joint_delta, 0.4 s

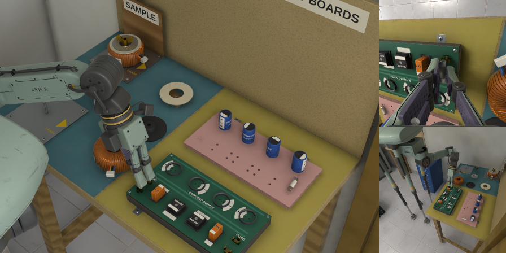R joints -64 82 73 139 -106 -89 115, 517 -100 63, -7 -33 -94, 20 92 -34, 9. Torso joints 605. Base. Camera -123 -556 1008, 62 33 -71, 47 -88 0

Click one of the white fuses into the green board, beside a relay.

R494499519505515512500491 T503 B500500500
